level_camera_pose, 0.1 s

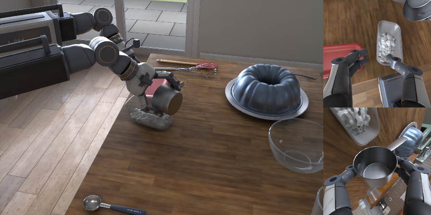R 12 545 772, 65 73 19, 52 -62 59, 71, tips 0 -47 146, 12 41 146, -12 41 146. L -81 588 928, 50 76 -42, -43 -20 -88, 40, tips 0 29 145, 12 -29 147, -12 -28 146. Camera 686, 0 60 80, 100 1 0
R503636443565573519552438559071t500500500i500500500m500500500 L480647482550576458457480412040t500500500i500500500m500500500

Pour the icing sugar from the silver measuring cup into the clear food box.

R507636436555580523571441539056t500517499i500488499m500487499 L476637487550576458457480412041
